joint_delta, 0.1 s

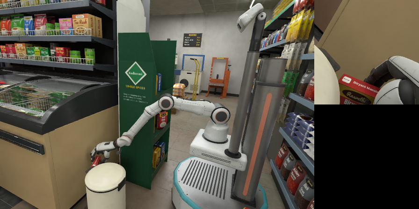R joints -21 75 69 -7 -25 17, 826 346 319, 31 17 -94, 84 42 35, 32, tips 22 39 176, 33 93 177, 9 92 177, -14 61 79, -31 59 72. Torso joints 181. Camera -14 1073 1093, 43 -86 -28, -89 -46 5

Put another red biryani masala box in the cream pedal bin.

R500525471440480569485t502528491i499488496m499489496r500500500l501500500
